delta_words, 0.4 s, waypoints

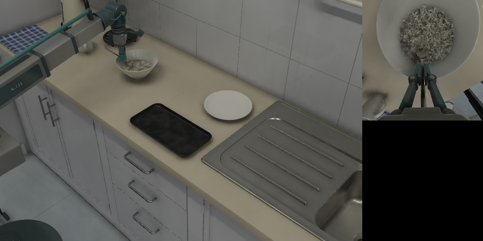R -280 1037 1697, 3 100 0, 1 0 -100, 5. Base. Camera 1131, -1 64 77, 100 2 0

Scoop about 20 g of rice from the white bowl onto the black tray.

R right 26 down 14 tipright 11 close 5 B500500500
